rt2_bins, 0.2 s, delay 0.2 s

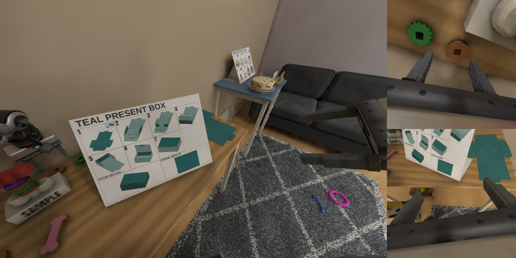R 267 -290 301, 59 58 -56, 75 -64 13, 110. L 540 460 64, 11 12 -99, -71 70 1, 66. Base. Camera 123 -18 483, 75 -16 -64, -20 -98 0

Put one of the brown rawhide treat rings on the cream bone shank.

0 128 128 128 128 128 128 0 128 129 118 128 128 128 102 128 128 128
